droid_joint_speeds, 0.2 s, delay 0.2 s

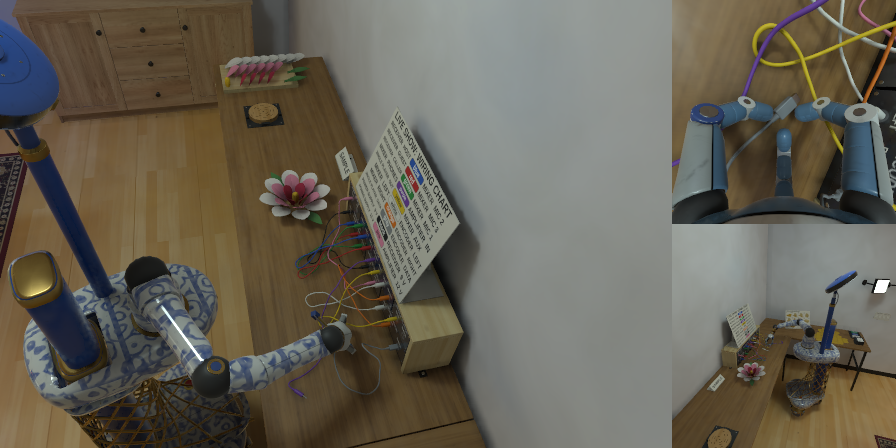R joints 88 91 74 93 114 -49 -170, 524 -250 16, 42 37 -83, 89 -36 28, 27, tips 0 -22 133, 19 11 133, -19 11 132. Torso joints 590. Base. Camera 27 -902 1430, 38 56 -74, 86 -51 5

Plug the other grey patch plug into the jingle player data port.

[-0.01, 0.03, -0.02, -0.02, -0.02, 0.02, -0.02, 0.80, 0.000, 0.000, 0.000, 0.000, 0.000, 0.000, 0.000, 0.000, 0.000, 0.000, 0.000, 0.000, 0.00]
